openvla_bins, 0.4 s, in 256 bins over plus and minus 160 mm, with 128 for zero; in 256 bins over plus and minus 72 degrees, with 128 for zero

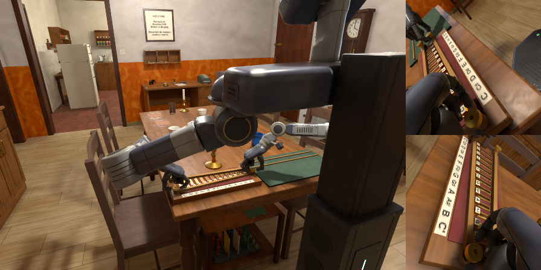R 237 176 1102, 2 93 36, -100 4 -4, 21, tips 17 22 107, 17 71 108, 7 44 66, -10 41 58, -22 40 53. L -113 232 968, 1 93 36, -98 8 -18, 21, tips 17 -21 108, 17 -70 108, 7 -44 66, -10 -42 57, -22 -40 52. Base. Camera 1375, -1 -93 -36

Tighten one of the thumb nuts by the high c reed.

127 128 127 127 60 102 52 128 129 128 128 128 128 128 128 132 128 127 132 128 127 131 125 128 128 126 57 101 53 128 127 128 128 128 127 128 128 132 128 129 132 129 128 132 128 128 128
